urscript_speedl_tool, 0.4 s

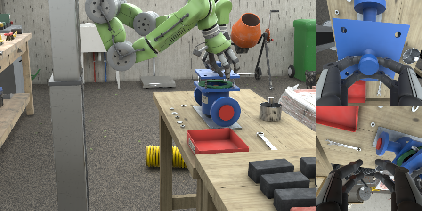R 245 281 1478, 42 89 18, -39 0 92, 27, tips 18 -22 147, 18 22 146, -18 21 146, -18 -21 146. L 237 315 1672, 0 100 -1, 99 0 13, 16, tips 17 15 132, 18 -17 132, -18 -5 130, -18 5 129. Base. Camera 1315, 0 26 96, 100 1 0

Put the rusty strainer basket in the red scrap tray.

speedl(in_tool([-0.015, 0.003, 0.000, 0.00, 0.00, 0.00]), a=5) # right
rq_move(198) # right
set_thumb([0.000, 0.000, 0.000]) # right
set_index([0.000, 0.000, 0.000]) # right
set_middle([0.000, 0.000, 0.000]) # right
set_ring([0.000, 0.000, 0.000]) # right
speedl(in_tool([0.071, 0.000, -0.030, 0.00, 0.00, 0.00]), a=5) # left
rq_move(253) # left
set_thumb([0.000, 0.000, 0.000]) # left
set_index([0.000, 0.000, 0.000]) # left
set_middle([0.000, 0.000, 0.000]) # left
set_ring([0.000, 0.000, 0.000]) # left
set_base([0.000, 0.000, 0.000])
